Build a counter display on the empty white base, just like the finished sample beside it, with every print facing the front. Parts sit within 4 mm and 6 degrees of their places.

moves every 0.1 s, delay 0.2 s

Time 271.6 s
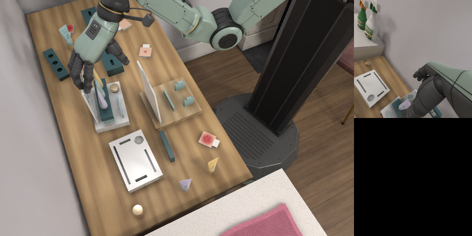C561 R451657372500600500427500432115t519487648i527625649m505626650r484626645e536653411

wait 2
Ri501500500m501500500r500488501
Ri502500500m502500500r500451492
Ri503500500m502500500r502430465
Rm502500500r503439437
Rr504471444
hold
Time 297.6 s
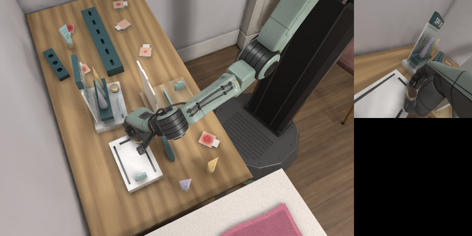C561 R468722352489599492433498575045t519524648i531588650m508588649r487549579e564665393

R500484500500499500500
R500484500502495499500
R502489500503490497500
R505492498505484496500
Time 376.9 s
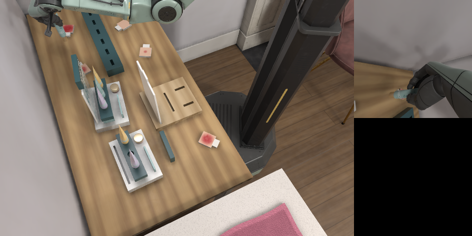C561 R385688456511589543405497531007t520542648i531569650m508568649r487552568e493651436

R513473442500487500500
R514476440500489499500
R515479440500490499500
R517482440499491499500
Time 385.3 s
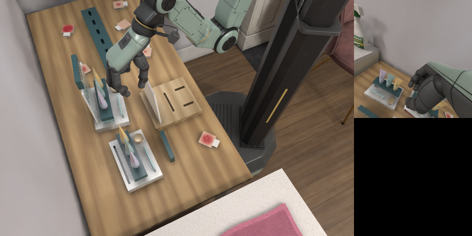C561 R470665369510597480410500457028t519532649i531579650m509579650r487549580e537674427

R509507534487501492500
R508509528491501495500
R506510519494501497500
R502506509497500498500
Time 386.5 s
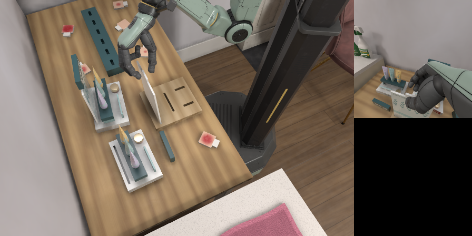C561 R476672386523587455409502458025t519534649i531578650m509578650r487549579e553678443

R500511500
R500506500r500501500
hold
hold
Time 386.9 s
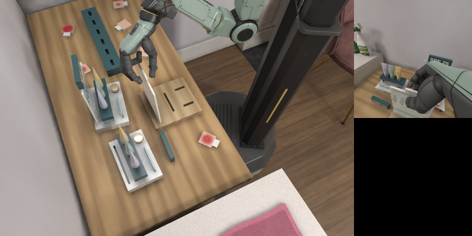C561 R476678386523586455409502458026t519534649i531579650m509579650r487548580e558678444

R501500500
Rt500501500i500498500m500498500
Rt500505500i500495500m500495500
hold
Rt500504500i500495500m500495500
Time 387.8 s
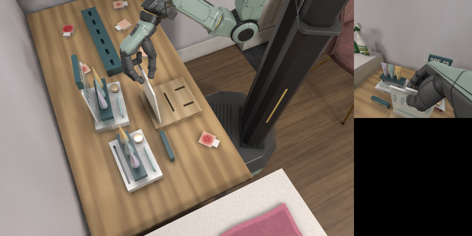C561 R476678386523587455409502458014t519539649i531572650m509572650r487549580e558678444

Rt500504500i500495500m500495500
Rt500504500i500494500m500495500
Rt500503499i499498499m499499499
Rt501509497i499497498m499497498r500500497
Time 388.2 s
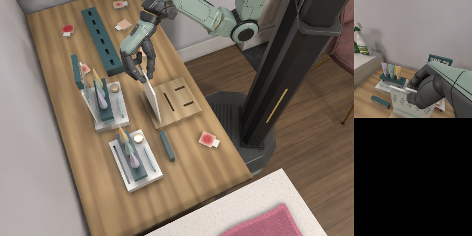C561 R476678386523587455409502458004t520543649i531566650m509566650r487549580e558678444

Rt502515494i498495497m499495496r500500496
Rt502515495m500493497
R500499500i498492497r500500497
R499493500r500500497
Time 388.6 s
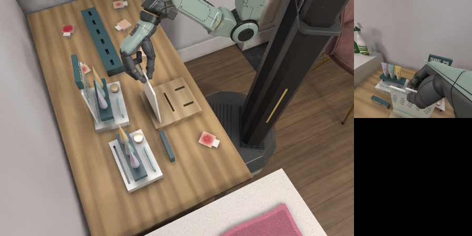C561 R476679386523587455409502458002t520545648i531566650m508566650r487549577e558678444

R499486500m499493497r500500497
R499483500r500500497
R499483500r500501497
R499489500
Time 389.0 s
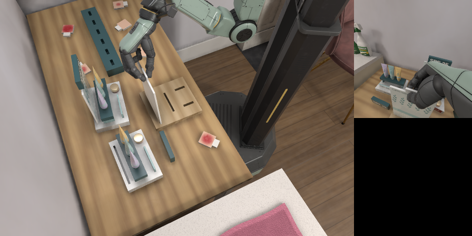C561 R476676386523587455409502458001t520545648i530565650m509565650r487549574e556678443

Ri499493498r500501497
R500499500
Rr500501497
hold
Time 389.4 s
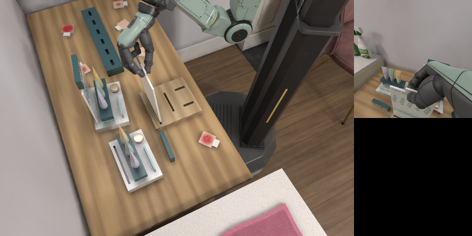C561 R475671386523587455409502458001t519545648i530565650m508565650r487550570e553678442

R500495500e499495500
R500488500e499488500
R500480500e498482499
R501475500e496479499
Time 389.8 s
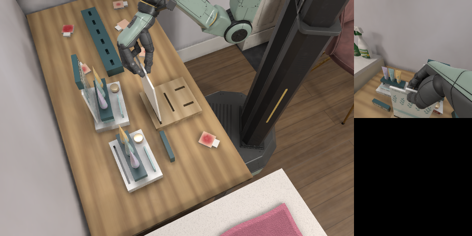C561 R475670386523587455409502458001t519545648i531565650m508565650r487551568e552677442

R501476500e497479499
R500479500e498480500
R500480500e498480500
R500481500e500480500
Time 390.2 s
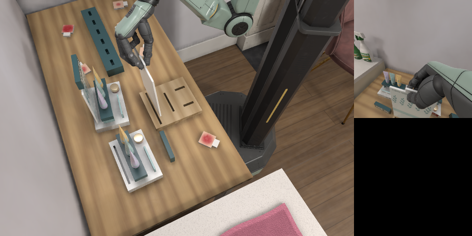C561 R475660386523587455409502458001t519545648i531565650m508565650r487551567e551669442

R500484500e502480500
R500489500e504483501
Re503491501
hold
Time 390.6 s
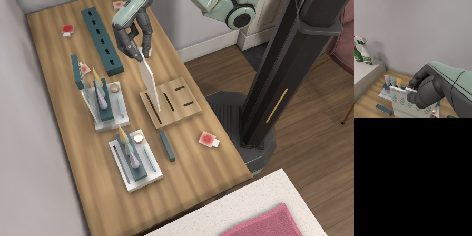C561 R475652386523587455409502458001t519545648i531565650m508565650r487551567e552660442

hold
hold
hold
R497491496
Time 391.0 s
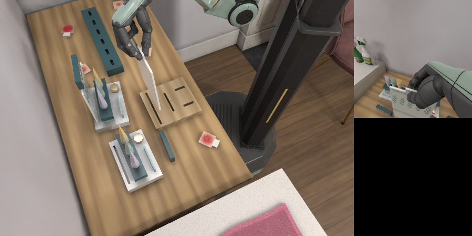C561 R475651386523587455409502458001t519545648i531565650m508565650r487551567e553658442

R492483490
R484475481
R478469473
R475466466501500500500
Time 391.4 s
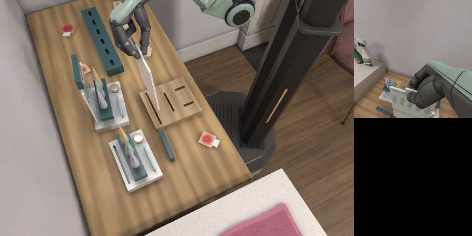C561 R474647384522587455409502458001t519545648i531565650m508565650r487551567e548657441

R474468462501500501500
R475472460
R479476460500500502500
R483481460500500503500
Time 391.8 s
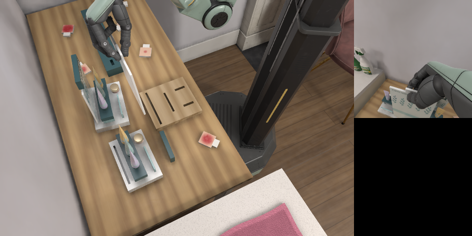C561 R463634370523587457409503458001t519545648i531565650m508565650r487551567e527651431

R487486462501500503500
R492491464501500502500
R496496466500499502500
R499503469500499503500
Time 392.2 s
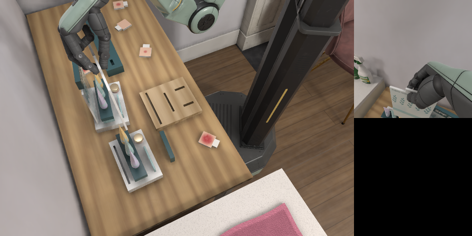C561 R455625352521588458409501458001t519545648i531565650m508565650r487551567e516644419

R501509473500500503500
R502517477500500502500
R503525481500500502500
R503534484
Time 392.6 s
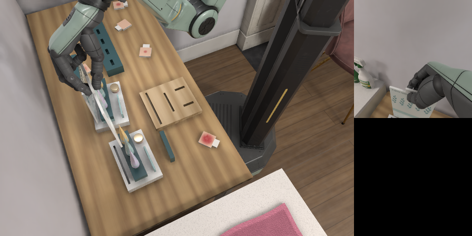C561 R454626338518589459410499457001t519545648i531565650m508565650r487551567e516641412

R503540487500500501500
R502541491
R502541495500501501500
R502537498t501514495r500501500
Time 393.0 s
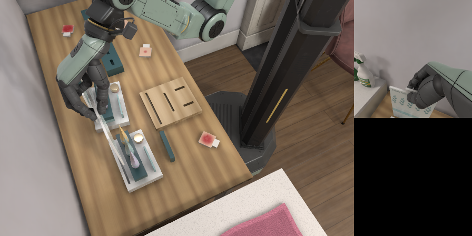C561 R455640330517590460410498456001t519545648i531565650m508565650r487551567e523645412

R501533499500500501500
R500528500
R501524500
R500520500
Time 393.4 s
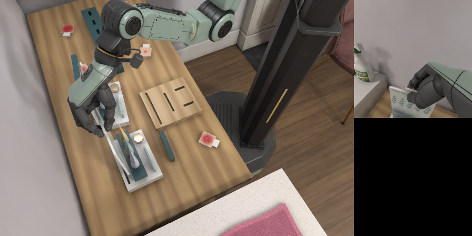C561 R456657328516590460410497456001t519545648i531565650m508565650r487552567e529649417

R500518500
R500514500
R501510501
R500506501
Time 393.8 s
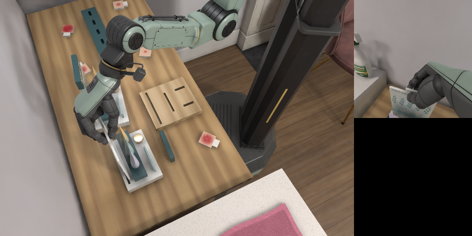C561 R456666328516590460410497456001t519545648i531565650m508565650r487552567e532651419

R500503500
R500501500
hold
hold
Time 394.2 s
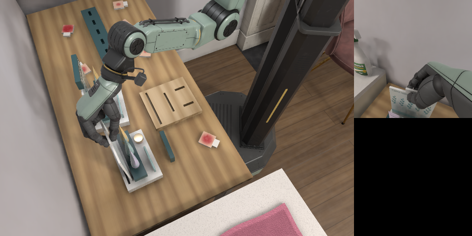C561 R456670328516590460410497456001t519545648i531565650m508565650r487552567e533651420

hold
hold
R501500501499502502500
R501499501498503503500
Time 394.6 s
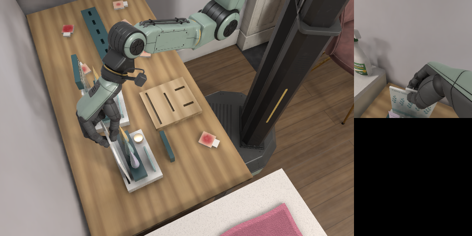C561 R456670328516590460410497456001t519545648i531565650m508565650r487552567e533651420

R501499500498502502500
hold
R500500500
hold
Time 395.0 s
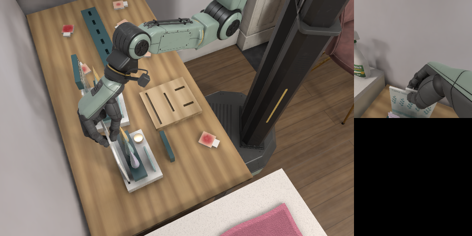C561 R456670328512590458409493459001t519545648i531565650m508565650r487552567e535652421

hold
R500500500
R500500500501501499500
R500501500
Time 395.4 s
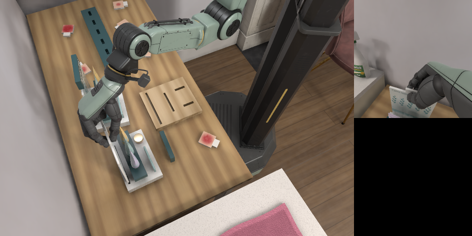C561 R456670328512590457409493459001t519545648i531565650m508565650r487552567e536652421

R500502500
hold
R500501500
R500501500
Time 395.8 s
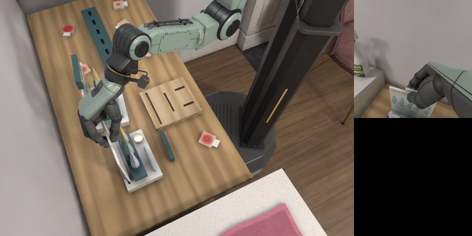C561 R456671328513590458409494460001t519545648i531565650m508565650r487552567e535652421

R500501500
hold
R500501500
R500501501
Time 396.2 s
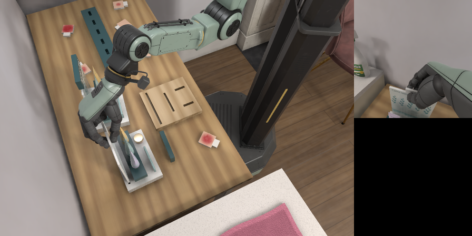C561 R456671328513590458409494460001t519545648i531565650m508565650r487552567e535652421

R501501501
R502503498
R502504495
R502506496
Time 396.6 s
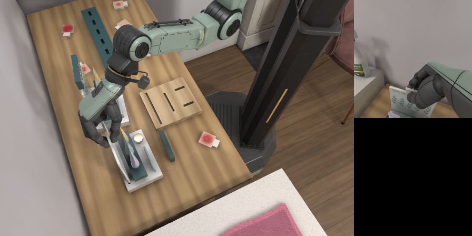C561 R456671328512590458409494460001t519545648i531565650m508565650r487552567e536652421

R502508497
R500508502499500499500
R497508507497500498500t501513496i498492497
R496508508496500497500
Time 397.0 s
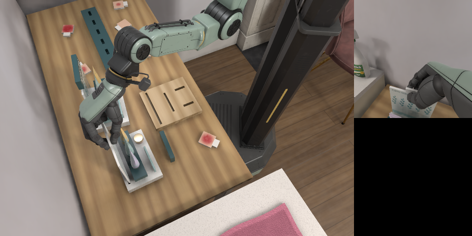C561 R456671327512590457409493460001t519545648i531565650m508565650r487552567e536652421

R497507507497500498500
R499506504
hold
R501504499500500499500
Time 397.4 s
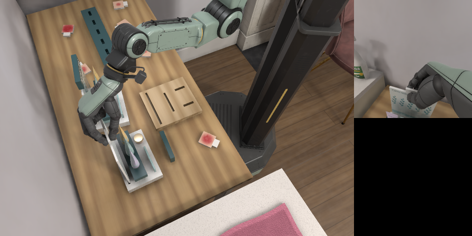C561 R455672330514587453408494461001t519545648i531565650m508565650r487552567e536653424

hold
hold
R500501499
R500498499
R500495498
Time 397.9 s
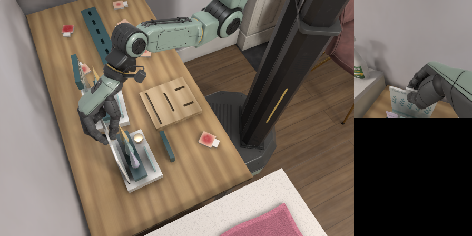C561 R455673330515587452408494461001t519545648i531565650m508565650r487552567e536653424

R500493498
R501494498501499501500
R503497497503499502500
R504498495503500502500
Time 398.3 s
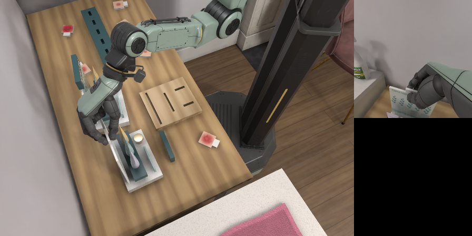C561 R455671330515587453408494460001t519545648i531565650m508565650r487552567e536653424

R503498494503500502500
hold
hold
hold
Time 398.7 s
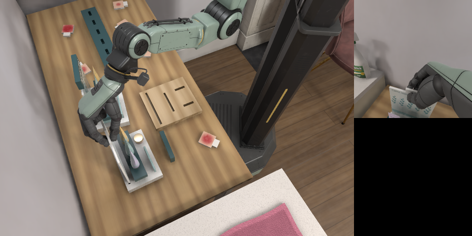C561 R456670328513589457409493460001t519545648i531565650m508565650r487552567e536652422

hold
hold
R501500499501501501500
R501500499502501502500
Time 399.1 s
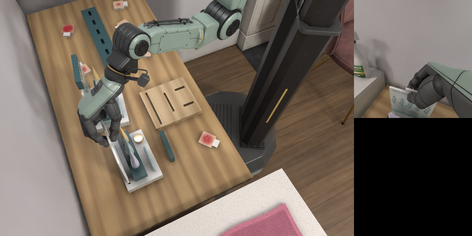C561 R456670328513589457409493459001t519545648i531565650m508565650r487552567e535652422

R501500500
R501501500
R500501500
R500502500
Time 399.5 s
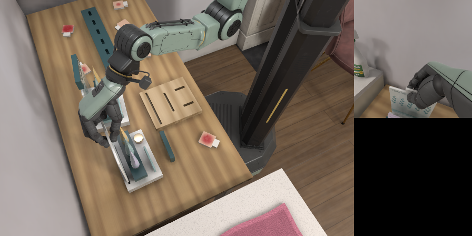C561 R456670328511590459409493460001t519545648i531565650m508565650r487552567e536652421

hold
R500501501
R500501501
R501501501
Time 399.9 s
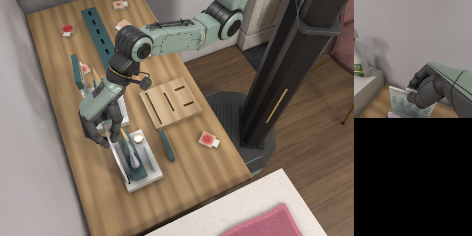C561 R456671328511590459409493460001t519545648i531565650m508565650r487552567e536652421

R500500500
R499500499
R501502497
R503503496
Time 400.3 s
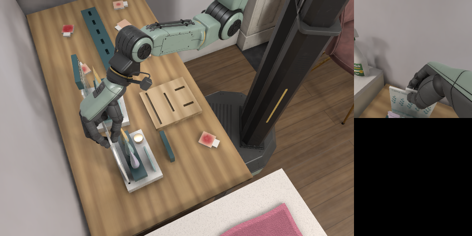C561 R456672328511590459409493460001t519545648i531565650m508565650r487552567e536653422

R502503497
R501503499
R499502504498500499500
R496501509496500498500
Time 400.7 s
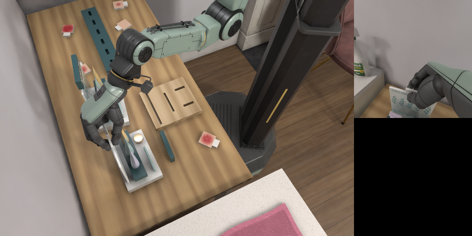C561 R457673326511590459409493460001t519545648i531565650m508565650r487552567e537652421

R495500510495500498500
R496500508496500498500
R497500505
Rt501513496i498493497m499492496
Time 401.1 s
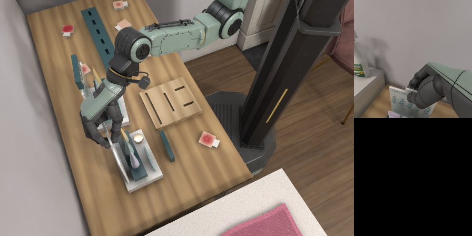C561 R456674329513588454408493460001t519545648i531565650m508565650r487552567e537653424

hold
hold
R500503501
R500507501
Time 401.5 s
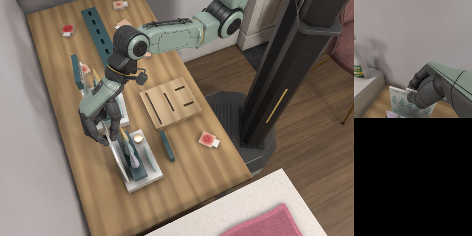C561 R455674330514587453408493461001t519545648i530565650m508565650r487552567e537653424

R500509500
R500508500
R500505500500500499500
hold
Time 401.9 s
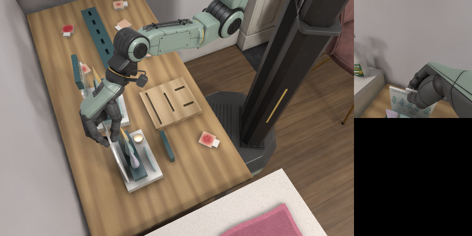C561 R455676330514587453408493461001t519545648i530565650m508565650r487552567e537653425

hold
Rt501507498i500497499m500496498
Rt501500500i500500501m500499500
Rt500499500i500501500m500501500
hold
Rt500499500i500501499m500501500
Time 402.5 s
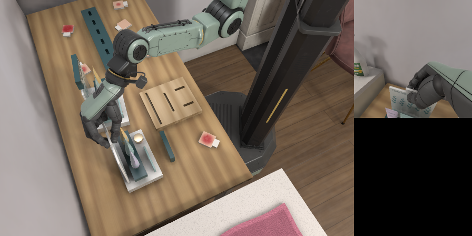C561 R455677330515587453408494461002t519544648i530565650m508565650r487552567e537653425

Ri500502500m500501500
Rt500495500i500506500m500506500r500500501
Rt500491500i500510500m500510500r500498505
Rt500489500i500512500m500512500r500497508
